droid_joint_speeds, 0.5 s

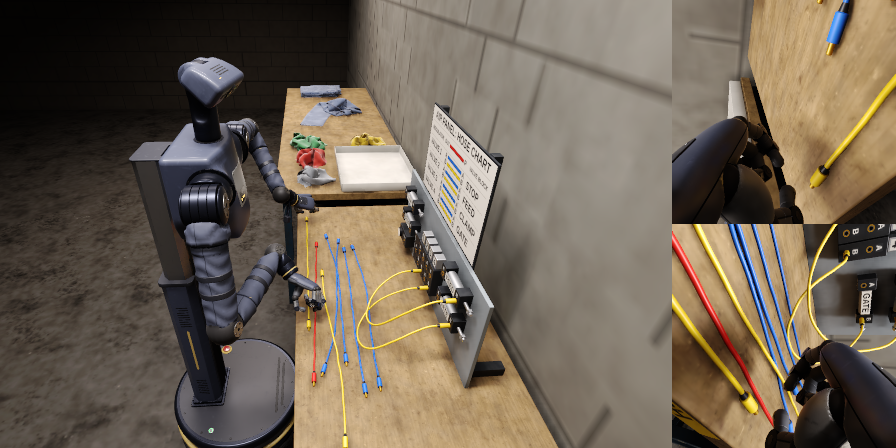R joints 2 20 -65 115 -42 -109 41, 315 -151 51, 0 -64 -76, 100 -1 1, 11, tips 17 29 106, 18 65 108, 6 44 74, -10 40 66, -21 39 60. L joints -3 80 -58 120 -17 -71 74, 314 487 52, -1 64 -77, -100 -3 0, 11, tips 17 -28 107, 18 -65 108, 6 -44 74, -10 -40 66, -21 -39 59. Torso joints 784. Base. Camera 320 -1067 989, 7 84 -54, 100 -7 1

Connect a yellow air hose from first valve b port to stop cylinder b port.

[-0.14, -0.04, 0.13, -0.16, -0.11, 0.20, -0.02, 0.93, 0.002, 0.007, -0.003, 0.002, -0.007, -0.002, 0.000, 0.000, -0.002, 0.000, 0.000, 0.000, -0.001, 0.000, -0.002, -0.02, -0.11, -0.04, -0.18, -0.14, 0.07, 0.01, 0.88, 0.000, 0.000, 0.000, 0.000, 0.000, 0.000, 0.000, 0.000, 0.000, 0.000, 0.000, 0.000, 0.000, 0.000, 0.000, 0.001, 0.000, 0.000, 0.000]
